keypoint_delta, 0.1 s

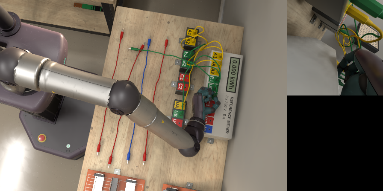R 253 1322 271, 85 19 49, -51 6 86, 3, tips 18 34 106, 18 60 109, 6 45 62, -10 43 56, -22 42 51. Base. Camera 1435, -1 98 20, 100 2 0

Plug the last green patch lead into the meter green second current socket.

R480469508511508468509501487t500493501i499506499m500499506r500497504l500499504 B500500500
